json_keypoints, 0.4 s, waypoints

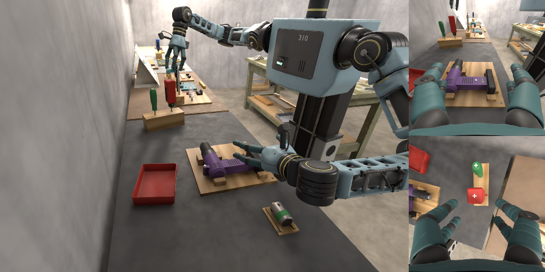R 426 -398 280, 29 18 -94, 8 -98 -17, 63, tips 19 -40 131, 19 39 131, -19 39 131, -19 -39 131. L 368 180 166, -18 -95 -24, -98 18 1, 112, tips 19 66 131, 19 -66 131, -19 -66 131, -19 66 131. Base. Camera 727 577 489, -37 -79 -49, -91 42 1
{"right": {"points": [390.8, -420.3, 393.0, 422.5, -357.6, 287.3, 428.8, -439.3, 273.4], "thumb": [18.6, -39.8, 130.9], "index": [18.6, 39.5, 131.0], "middle": [-18.6, 39.5, 131.0], "ring": [-18.6, -39.5, 131.0]}, "left": {"points": [388.5, 294.7, 195.2, 302.8, 191.9, 166.5, 432.3, 168.3, 165.9], "thumb": [18.6, 66.1, 131.0], "index": [18.6, -66.1, 131.0], "middle": [-18.6, -66.1, 131.0], "ring": [-18.6, 66.1, 131.0]}, "base": [0.0, 0.0, 0.000]}

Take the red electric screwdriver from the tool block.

{"right": {"points": [444.6, -387.4, 375.5, 446.6, -341.6, 257.0, 453.2, -425.0, 254.4], "thumb": [18.6, -40.0, 130.9], "index": [18.6, 39.6, 131.4], "middle": [-18.6, 39.6, 131.4], "ring": [-18.6, -39.6, 131.4]}, "left": {"points": [388.0, 294.9, 195.3, 302.2, 192.1, 166.8, 431.7, 168.5, 166.1], "middle": [-18.6, -66.2, 131.0]}}
